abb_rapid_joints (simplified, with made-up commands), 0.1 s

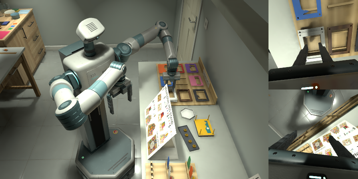R joints 112 22 -83 132 -64 88 -70, 359 -45 337, 0 0 -100, 0 100 0, 128. L joints 63 98 -87 134 76 -71 -7, 317 499 72, 0 0 -100, 71 71 0, 43. Torso joints 740. Base. Camera 1036 -586 1227, -54 52 -67, 71 71 -3
T_ROB_R: MoveAbsJ [112.4,22.3,-82.5,131.9,-64.0,87.8,-69.5], v10, fine, tool0;
T_ROB_R: g_MoveTo 128.0;
T_ROB_L: MoveAbsJ [63.2,98.1,-86.6,134.0,75.8,-70.9,-6.5], v10, fine, tool0;
T_ROB_L: g_MoveTo 42.5;
Set_torso [740.2];
Set_base [0.0,0.0,0.0];

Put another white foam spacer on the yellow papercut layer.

T_ROB_R: MoveAbsJ [112.4,22.3,-82.5,131.9,-64.0,87.8,-69.6], v10, fine, tool0;
T_ROB_L: MoveAbsJ [62.8,96.1,-86.8,133.7,74.8,-71.0,-4.6], v80, fine, tool0;
